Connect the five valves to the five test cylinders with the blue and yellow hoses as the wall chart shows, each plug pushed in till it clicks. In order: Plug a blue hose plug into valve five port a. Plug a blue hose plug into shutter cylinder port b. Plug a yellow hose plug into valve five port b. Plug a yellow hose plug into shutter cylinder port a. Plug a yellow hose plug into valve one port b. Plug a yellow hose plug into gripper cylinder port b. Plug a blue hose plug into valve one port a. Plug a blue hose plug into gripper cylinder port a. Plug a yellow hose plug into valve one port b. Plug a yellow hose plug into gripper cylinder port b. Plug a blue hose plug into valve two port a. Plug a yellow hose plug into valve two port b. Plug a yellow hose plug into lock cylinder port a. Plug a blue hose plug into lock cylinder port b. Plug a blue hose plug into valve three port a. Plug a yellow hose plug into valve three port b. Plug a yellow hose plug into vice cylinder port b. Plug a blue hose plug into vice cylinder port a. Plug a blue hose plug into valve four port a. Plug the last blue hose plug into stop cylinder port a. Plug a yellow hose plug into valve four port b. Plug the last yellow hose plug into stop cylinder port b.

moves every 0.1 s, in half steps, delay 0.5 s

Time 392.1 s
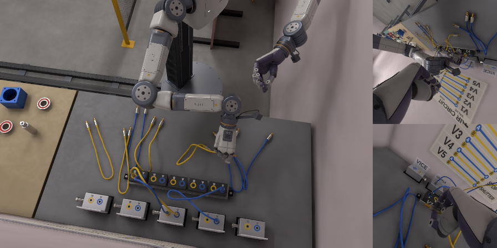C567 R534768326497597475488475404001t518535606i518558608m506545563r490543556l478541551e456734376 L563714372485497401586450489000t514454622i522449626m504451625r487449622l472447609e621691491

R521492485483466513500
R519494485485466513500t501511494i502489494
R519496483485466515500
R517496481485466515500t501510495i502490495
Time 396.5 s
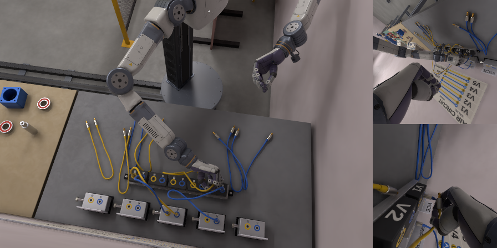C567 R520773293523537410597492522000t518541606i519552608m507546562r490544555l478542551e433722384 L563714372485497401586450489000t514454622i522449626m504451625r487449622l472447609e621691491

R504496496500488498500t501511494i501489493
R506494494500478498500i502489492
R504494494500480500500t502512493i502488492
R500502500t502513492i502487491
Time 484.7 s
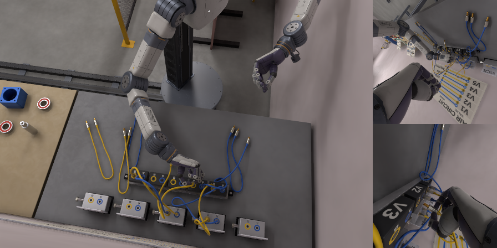C567 R500772297522536409597501524002t518534607i518557607m507545563r490543556l478542551e437765408 L563714372485497401586450489000t514454622i522449626m504451625r487449622l472447609e621691491

R500512502502500502500
R498512506508500504500
R496510510512502503500
R498514510510500504500t501511495i502489494
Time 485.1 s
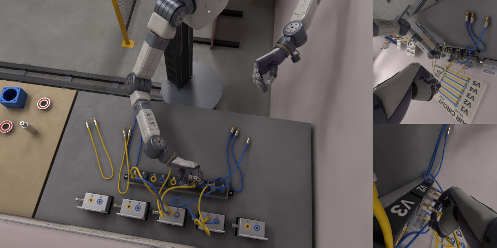C567 R501774296527530409596502529002t518534607i518557607m507545563r490543556l478542551e440767408 L563714372485497401586450489000t514454622i522449626m504451625r487449622l472447609e621691491

R500518506t502513494i503487492
R500522502t502515492i503486490
R500522500502500500500t503517491i504484489
R498526500t503518490i504482487
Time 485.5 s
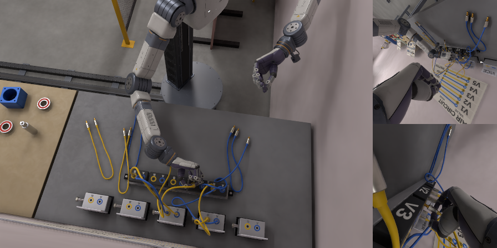C567 R501776297527532409596503529002t518534607i518557607m507545563r490543556l478542551e440767408 L563714372485497401586450489000t514454622i522449626m504451625r487449622l472447609e621691491

R498530500t504520489i504480486
R500534500
R500534500i505480485
R498530500
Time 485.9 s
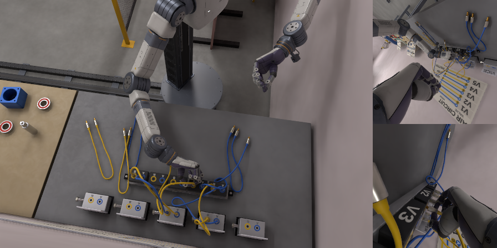C567 R501778298526536411596503529002t517535606i518557607m507545563r490543556l478542551e439767408 L563713372485497401586450489000t514454622i522449626m504451625r487449622l472447609e621691491

Rt505520488i504481487
R498528498
hold
hold
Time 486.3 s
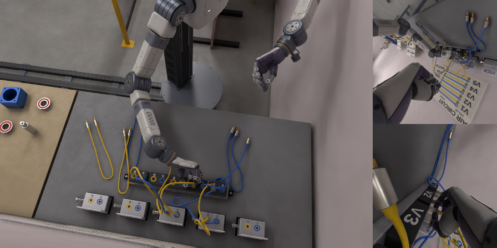C567 R501780298526536411596502529001t515535606i519557608m507545563r490543556l478542551e440768408 L563713373485496401586450489000t514454622i522449626m504451625r487449622l472447609e621691491

R500512500t506518489
R500502500t504514493i503486492
R500500500t501505498i501495498
Rt499499500i500501500
Rt500497500i500503500
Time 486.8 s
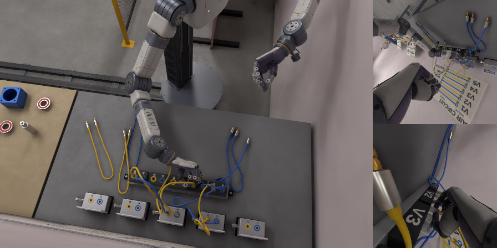C567 R500780298527536411596502529001t514536605i518558608m507545563r490543556l478542551e440768408 L563713373485496401586450489000t514454622i522449626m504451625r487449622l472447609e621691491

Rt500495500i500505499
Rt501494501i499506499m500499505r500498503l500499501
Rt502496501i499504500m500498507r500498506l500498505
Rt503499500m500498507r500500505l500499504
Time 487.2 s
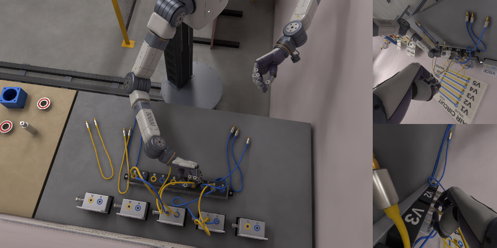C567 R500780298526537411596502529001t514535606i518558608m507545563r490543556l478542551e439767408 L563714372485497401586450489000t514454622i522449626m504451625r487449622l472447609e621691491

R500498504t501494500i499506500m500500506r500500503l500499502
R497492514t499486504i498517505m500500504r500500502l500500502
R491486528t499482513i498524516m500501503r500500502
R486474547506502500500t499477517i499524516r500500502l501500502
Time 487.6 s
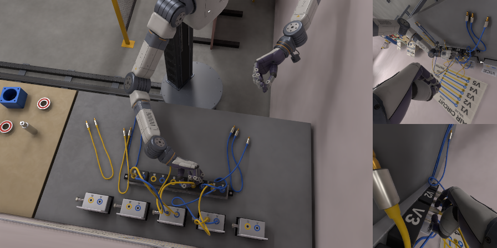C567 R500780298526537411596502529010t514529606i518564608m507544566r490542558l478541552e439767408 L563714372485497401586450489000t514454622i522449626m504451625r487449622l472447609e621691491

R483462557516504501500t502482512r500500502l501500502e443476529
R481454555524508503500t501489505e439460515
R482452549532510503500t499496500r500499501l500500502
R482454541536512502500r500499501
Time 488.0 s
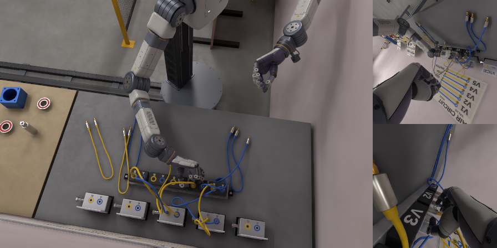C567 R500779300526537411596502529026t516519609i516577612m507543573r490541563l478540556e438767409 L563714372485497401586450489000t514454622i522449626m504451625r487449622l472447609e621691491

R480454535536512502500t499499500r500499501
R475458529536512502500
R471462525536512500500
R465472522536512500500
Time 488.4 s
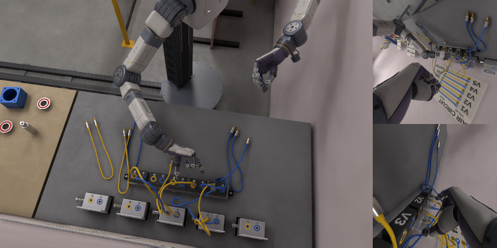C567 R496772311522548415597500525057t516498625i515597626m507544574r490541565l479540558e428763414 L563713372485497401586450489000t514454622i522449626m504451625r487449622l472447609e621691491

R461486520536512502500t500505500i500495500
R459506516536512502500t500509496i499489492
R462524512536512502500t500511492i500489491
R468538509536512502500t500511485i501488483
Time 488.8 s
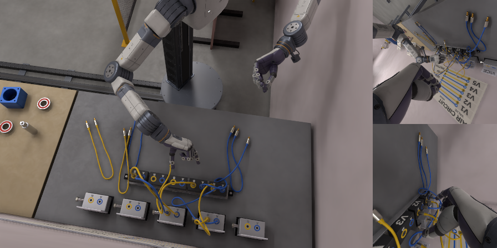C567 R491764319515568428599496517059t515497625i515597626m507544574r490540566l478540560e421755413 L563714372485497401586450489000t514454622i522449626m504451625r487449622l472447609e621691491

R472548509538512504500t501511485i502490488
R476556507536510504500t501512490i501490493
R480560501534510502500t501512496i501491499
R486560499526508501500i500495500
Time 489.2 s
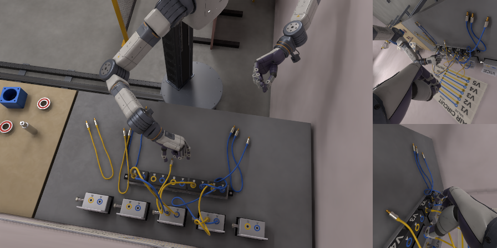C567 R483763323509584447600494507046t515504623i515586622m507544574r490540566l478540560e418749411 L563714372485497401586450489000t514454622i522449626m504451625r487449622l472447609e621691491

R492554496516506501500t501507500i501495500
R496544496t500496499i501498499e502498496
R498532496t500500498i501493497m500500498r500500498l501500498
R498516498500500500500t500501500i500498500m499500500r500500501l500499500
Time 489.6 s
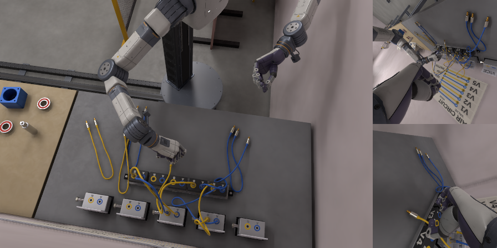C567 R477773326503595470600496498024t516519607i517573608m507544574r490540566l478540560e418746409 L563714372485497401586450489000t514454622i522449626m504451625r487449622l472447609e621691491

Rr500500501
Ri500501501l500500501
Rt501505498i501495498m500500499r500501498l501501499
R502502500t500500499i499500500m500500501r499500500l501500500
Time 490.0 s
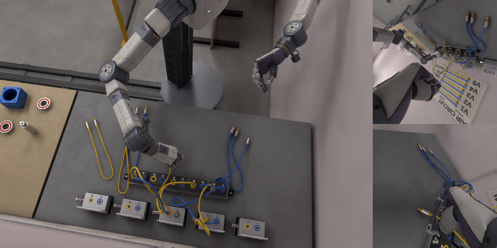C567 R476784325502598480600497494016t517524606i518567607m507544574r490540566l478540560e419746407 L563714372485497401586450489000t514454622i522449626m504451625r487449622l472447609e621691491

R504516496500502500500t500500501i499502501
R506530494500504500500t500499501r500500501
R506538492500506500500
R504538492
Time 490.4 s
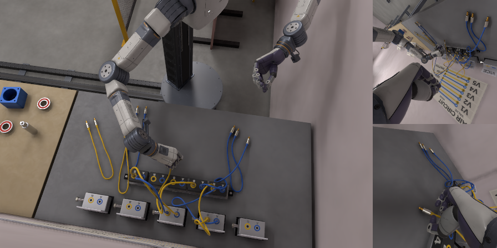C567 R476785325502598480600497494012t517527606i518565607m506544574r490540566l479539560e419746407 L563714372485497401586450489000t514454622i522449626m504451625r487449622l472447609e621691491

R502532494498502500500
R502522496
R500510498
R500504500
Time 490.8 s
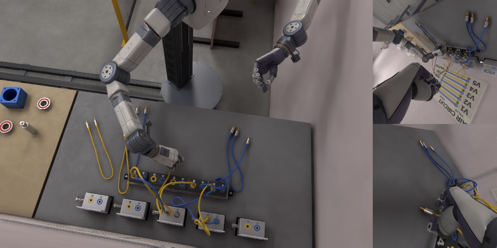C567 R476789325502598480600497492012t517528606i517566608m506544575r490540566l479539560e420747407 L563714372485497401586450489000t514454622i522449626m504451625r487449622l472447609e621691491

hold
Rt500505500i500495500
hold
Ri501495500
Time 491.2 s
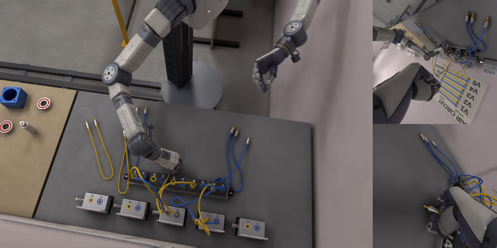C567 R477795323501598480599497490012t517528606i517566608m506544575r490540566l479539560e421749407 L563714372485497401586450489000t514454622i522449626m504451625r487449622l472447609e621691491

Ri501495500
Ri501495500
Ri500495500
Rt500501499i500497498m500500499
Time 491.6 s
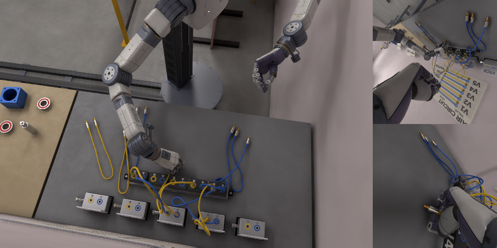C567 R477795323501598479599497491008t517530606i518564608m506544574r490540566l479539560e421749407 L563714372485497401586450489000t514454622i522449626m504451625r487449622l472447609e621691491

Rt501508496i501493495m500500497r500500497l500500498
Rt502513493i503488492
Rt502514492i503488492m500500497r500500497l501500497
Rt502515493i501486492m500500497r500500497
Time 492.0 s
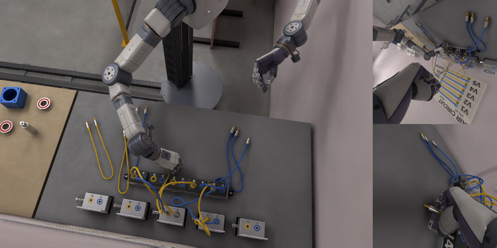C567 R477795323501598479599497491004t517532607i519559609m506544574r490540566l479539560e421749407 L563714372485497401586450489000t514454622i522449626m504451625r487449622l472447609e621691491

Rm500500497r500500497l501501497
Rm500500497r500500497
R500498500m500500497r500500497l500500498
R500496500m501500497r500501497l500500498
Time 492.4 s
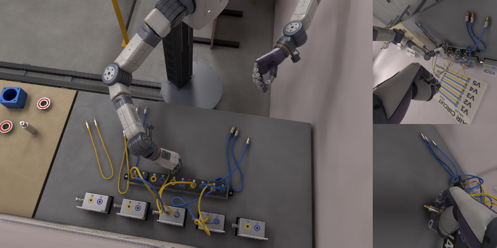C567 R477795323501598479599497490001t518534605i522557607m506544572r490540564l479539558e421749407 L563714372485497401586450489000t514454622i522449626m504451625r487449622l472447609e621691491

R500490500
R500486500m500500497r500501498l500501498
R500478498
R500476498
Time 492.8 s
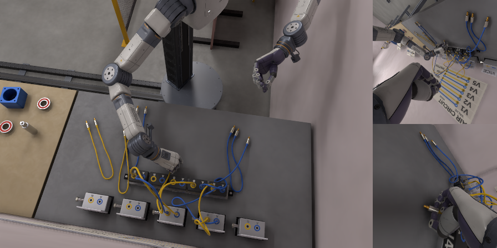C567 R477795323501598479599497490001t517535606i520557607m506544568r490540560l479540555e421749407 L563714372485497401586450489000t514454622i522449626m504451625r487449622l472447609e621691491

R500482500m500501499r499501499l500501499
hold
hold
hold
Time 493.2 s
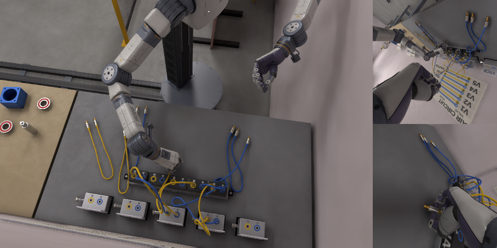C567 R477793323501598479600497491001t517535606i520557607m506544564r490541557l479540552e421749407 L563714372485497401586450489000t514454622i522449626m504451625r487449622l472447609e621691491

hold
hold
hold
hold
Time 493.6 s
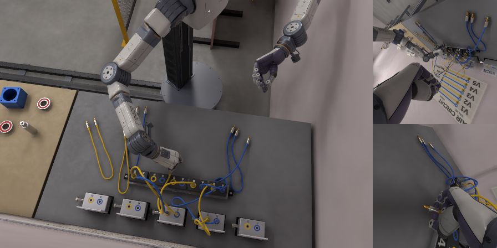C567 R477790323501598479599497490001t517535606i520557607m506545563r490542556l478541551e420748407 L563714372485497401586450489000t514454622i522449626m504451625r487449622l472447609e621691491

hold
R498478500
R492456500
R480434503498500500500
R468422505494500500500
R458412506486500501500
R448408506480498503500
R440408505476498503500
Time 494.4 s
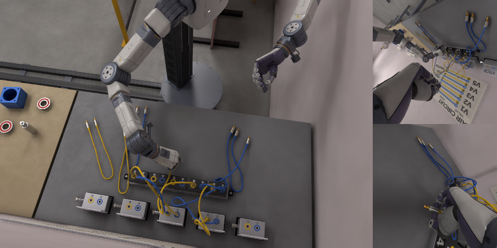C567 R476787323501598479599497491001t517535606i520557607m506545563r490542556l478541551e420747406 L563714372485497401586450489000t514454622i522449626m504451625r487449622l472447609e621691491

R436410503474496501500t504514492r500501499e483498523
R432414501472496501500
R430414495470496501500
R427418489468498501500
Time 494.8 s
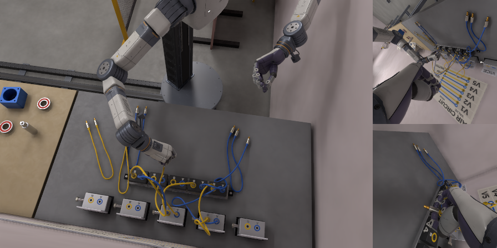C567 R469771324501596473600496491001t517535606i520557607m506545563r490542556l478541551e417745408 L563714372485497401586450489000t514454622i522449626m504451625r487449622l472447609e621691491

R427424479468498503500
R424434463466498504500
R429448445468496501500
R440472425468496501500
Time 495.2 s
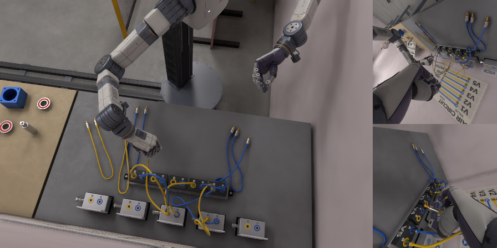C567 R456752324501589454600496494001t518535605i520557607m506545563r490543556l478541551e414745413 L563714372485497401586450489000t514454622i522449626m504451625r487449622l472447609e621691491

R456494408468498501500e511480469
R481522401468498503500
R503542402470498503500
R522558407470498501500
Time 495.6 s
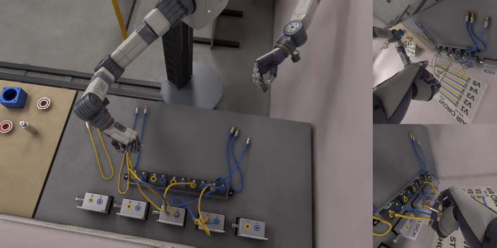C567 R441737318501576435600496497001t518535605i520557607m506545563r490543556l478541551e414745413 L563714372485497401586450489000t514454622i522449626m504451625r487449622l472447609e621691491

R534566414474498501500
R543572424478498501500
R543574434484500501500t501514493i502485491
R540576446490500500500
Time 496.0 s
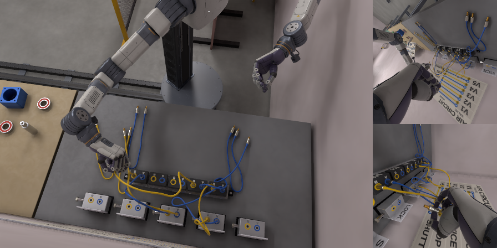C567 R434736299502561420600497501001t518535605i520557608m506545563r490543556l478541551e416741407 L563714372485497401586450489000t514454622i522449626m504451625r487449622l472447609e621691491

R534574456
R527564471
R519556481
R510544490
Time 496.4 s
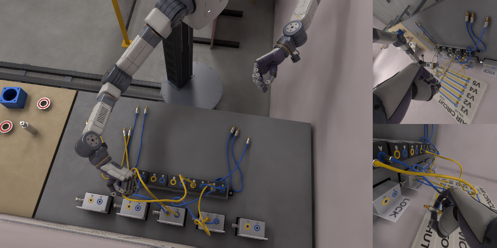C567 R440749281503547412600498503001t518535605i520557608m506545563r490543556l478541551e423743400 L563714372485497401586450489000t514454622i522449626m504451625r487449622l472447609e621691491

R504534496
R502520498
hold
hold
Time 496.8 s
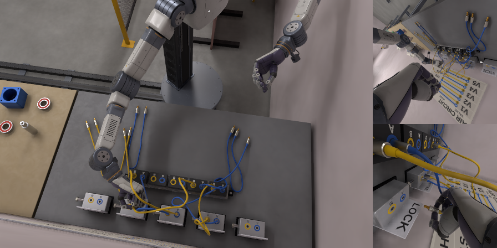C567 R446763273503544410600498503001t517535605i518557608m506545563r490543556l478541551e432745394 L563714372485497401586450489000t514454622i522449626m504451625r487449622l472447609e621691491

R500500500
hold
R498508500t502519489i504481487
R496524502500500502500t503520489i505480487
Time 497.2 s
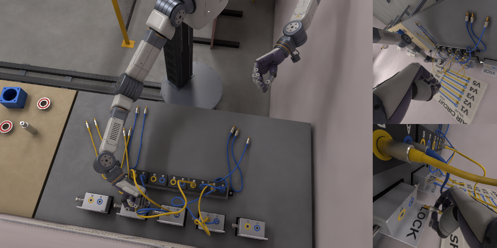C567 R447769272503544410600498503001t517535605i518557608m506545563r490543556l478541551e435747392 L563714372485497401586450489000t514454622i522449626m504451625r487449622l472447609e621691491

R496536504
R496538504i505480486
R496530504
R498522504
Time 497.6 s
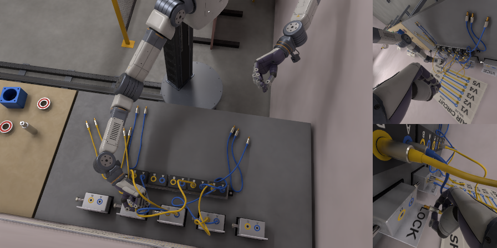C567 R447769272503544410600498503001t517535605i518557608m506545563r490543556l478541551e435747392 L563714372485497401586450489000t514454622i522449626m504451625r487449622l472447609e621691491

R498514504e494502506
R496510508
R494510510
R496514508
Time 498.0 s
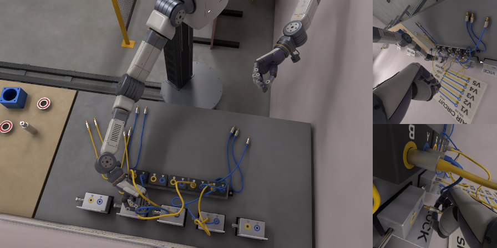C567 R446775273503544410600499503001t517535605i518557608m506545563r490543556l478541551e436748393 L563714372485497401586450489000t514454622i522449626m504451625r487449622l472447609e621691491

R496518504
R494522502
R494522502
R492526502
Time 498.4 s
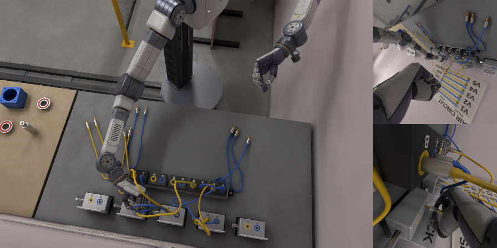C567 R446778274503544410600499503000t517535605i518557608m506545563r490543556l478541551e435749394 L563714372485497401586450489000t514454622i522449626m504451625r487449622l472447609e621691491

R492530502
R492532500
R494536500
R494534500
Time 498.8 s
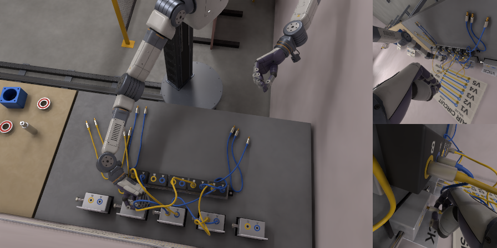C567 R446779275503543410600499503000t517536605i518557608m506545563r490543556l478541551e436750394 L563713372485497401586450489000t514454622i522449626m504451625r487449622l472447609e621691491

R494534500
R492532500
hold
hold
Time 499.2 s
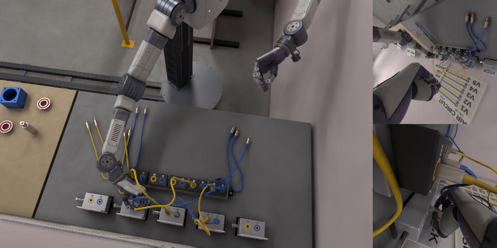C567 R445781275503543410600498503000t516536605i518557608m506545563r490543556l478541551e436750394 L563713373485496401586450489000t514454622i522449626m504451625r487449622l472447609e621691491

R496516500
R500502500
R500500500t504513493i503485490m500499503r500499502l500500501
Rt503502500i501497496m500499506r500499504l501498505
Rt501494502i499506499m500498508r500498508
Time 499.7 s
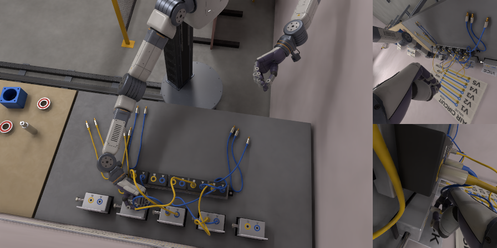C567 R445781275503543410600498503000t515536604i518558608m506545563r490543556l478541551e437750393 L564713373485496401586450489000t514454622i522449626m504451625r487449622l472447609e621691491

Rt501493502i498507499m500499508r500499505l501498507
Rt501493502i499506500m500500503
Rt500497500i499504500m500500503r500500502l500500503
Rt500500499m500501503r500500502
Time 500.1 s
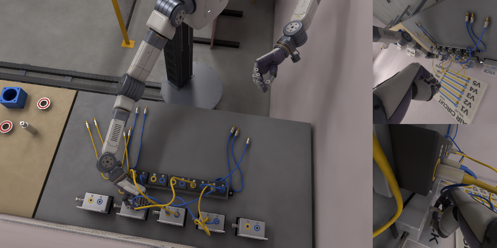C567 R445781275503544410600499503000t516536605i518558608m506545563r490542556l478541551e436751394 L563714372485497401586450489000t514454622i522449626m504451625r487449622l472447609e621691491

R500502500t499494499i499508500m500501504r500500502
R499496512t498485505i497521506r500500502
R495486528t498482513i497534515m499501503
R486478549t499477517i500533513m500500501
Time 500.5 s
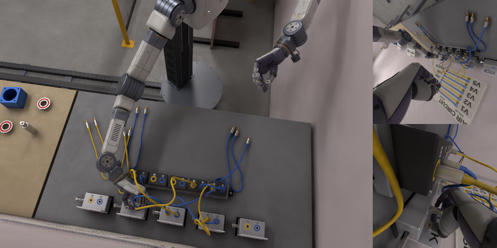C567 R445781276503544410600499503009t517529607i518565607m506543572r490541563l479539559e436751395 L563713372485497401586450489000t514454622i522449626m504451625r487449622l472447609e621691491

R475470563t502482512i503516507m500500499
R459466574t501489505i502497503
R450466580t499496500i500490502m500500498
R442466585e452508578
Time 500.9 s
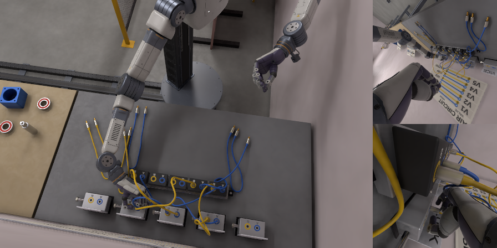C567 R445781276503544410600499503022t517522608i516576610m506543575r490540565l479539560e435752396 L563714372485497401586450489000t514454622i522449626m504451625r487449622l472447609e621691491

R442464587i499496500e455504576
R442466591i499499500
R448470590
R460472594m500500501
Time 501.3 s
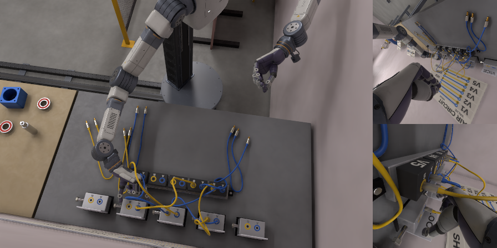C567 R440775288503544410600499503061t517498625i516605624m506544575r490540566l479539560e426756408 L563714372485497401586450489000t514454622i522449626m504451625r487449622l472447609e621691491

R478474597
R497474600e488510591
R511474604
R522472597
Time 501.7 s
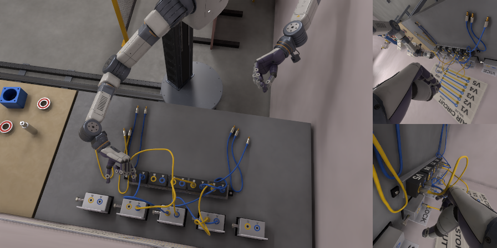C567 R429768306502544410600499503058t515497624i515597625m506544574r490540566l479539560e417758424 L563714372485497401586450489000t514454622i522449626m504451625r487449622l472447609e621691491

R526468591
R526464579
R521460567
R516460551
